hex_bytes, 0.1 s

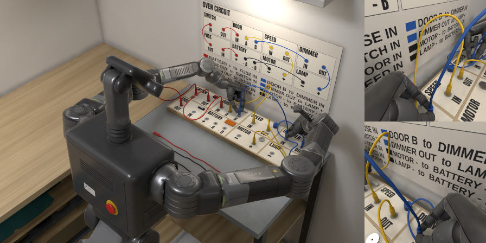R 352 1131 1222, -53 82 19, 38 3 93, 0, tips 15 35 125, 16 55 126, 7 45 64, -10 43 57, -22 41 52. L 179 1129 1378, 17 82 -55, -96 1 -27, 0, tips 15 -36 125, 16 -56 127, 7 -45 64, -10 -43 57, -22 -41 52. Base. Camera 1186, -3 65 76, 100 5 0

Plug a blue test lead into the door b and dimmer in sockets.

7F07FC809800800800FFF8008008008008008008008008007F57FF7EE8008008007F280980A800800800FFF8007F47F5800800800800800800800800800800800800800800800
